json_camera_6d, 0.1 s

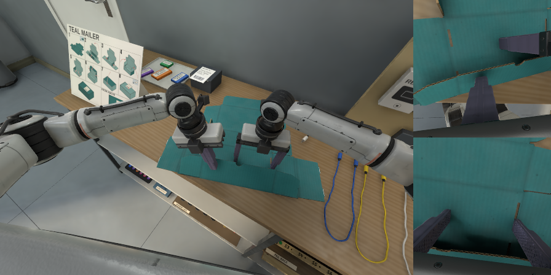R 165 87 617, 0 62 79, 97 18 -14, 115. L 22 87 568, 30 65 70, 93 -3 -37, 0. Base. Head 10 52. Camera 553, 0 -62 -79
{"right": {"position": [0.165, 0.087, 0.617], "rotation": [0.228, -0.768, 0.599, 0.974, 0.178, -0.141], "gripper": 0.115}, "left": {"position": [0.022, 0.087, 0.568], "rotation": [0.212, -0.763, 0.610, 0.930, -0.035, -0.367], "gripper": 0.000}, "base": [0.000, 0.000, 0.000], "head": [0.174, 0.908]}

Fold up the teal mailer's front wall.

{"right": {"position": [0.164, 0.099, 0.629], "rotation": [0.215, -0.765, 0.606, 0.977, 0.168, -0.135], "gripper": 0.116}, "left": {"position": [0.024, 0.090, 0.596], "rotation": [0.208, -0.769, 0.604, 0.931, -0.034, -0.364], "gripper": 0.000}, "base": [0.000, 0.000, 0.000], "head": [0.172, 0.906]}
